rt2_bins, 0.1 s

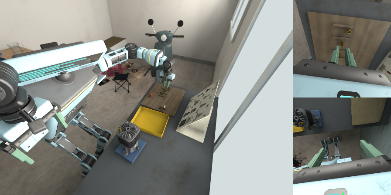R 336 -272 1125, 0 0 -100, 0 -100 0, 110. L 544 516 813, 0 0 -100, 97 -26 0, 19. Base. Camera 677 -371 1484, -24 70 -67, 95 33 0

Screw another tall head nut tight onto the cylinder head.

0 128 128 128 128 128 128 0 128 128 123 128 128 129 210 128 128 128
